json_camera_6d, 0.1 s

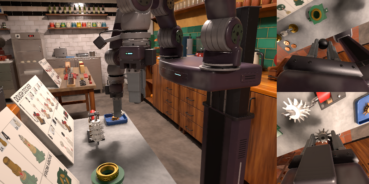R -84 81 832, 3 97 25, -4 -25 97, 55. L -2 8 506, 3 97 26, 30 -26 92, 31. Base. Camera 420, -3 -97 -26
{"right": {"position": [-0.084, 0.081, 0.832], "rotation": [-0.999, 0.035, -0.032, -0.039, -0.249, 0.968], "gripper": 0.055}, "left": {"position": [-0.002, 0.008, 0.506], "rotation": [-0.954, -0.052, 0.296, 0.299, -0.256, 0.919], "gripper": 0.031}, "base": [0.000, 0.000, 0.000]}

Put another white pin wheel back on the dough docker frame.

{"right": {"position": [-0.106, 0.047, 0.805], "rotation": [-0.999, 0.041, -0.029, -0.039, -0.251, 0.967], "gripper": 0.045}, "left": {"position": [-0.002, 0.008, 0.505], "rotation": [-0.954, -0.051, 0.296, 0.299, -0.254, 0.920], "gripper": 0.018}, "base": [0.000, 0.000, 0.000]}
